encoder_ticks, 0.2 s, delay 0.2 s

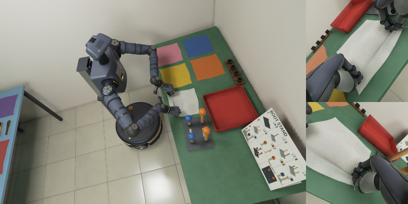R joints 80 62 -114 116 28 -45 76, 491 -253 15, 0 0 -100, 99 16 0, 0, tips 19 47 120, 24 58 125, 6 51 122, -10 43 56, -22 41 51. L joints 59 14 -92 103 -158 82 -97, 460 -62 13, 0 0 -100, -98 20 0, 0, tips 14 -42 122, 22 -44 123, 5 -45 123, -10 -43 56, -22 -42 51. Torso joints 696. Base. Camera 590 -1017 1489, -16 52 -84, 98 -3 -21
2954,2757,748,3362,2368,1536,2910,0,19,47,120,24,58,125,6,51,122,-10,43,56,-22,41,51,2722,2203,996,3224,250,2979,945,0,14,-42,122,22,-44,123,5,-45,123,-10,-43,56,-22,-42,51,696,0,0,2048

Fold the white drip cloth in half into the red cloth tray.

2950,2754,745,3357,2367,1540,2910,0,18,63,112,21,44,120,5,44,118,-10,42,56,-21,42,51,2733,2193,983,3217,249,2993,975,0,18,-62,113,19,-34,119,4,-37,118,-10,-42,56,-21,-42,51,696,0,0,2048
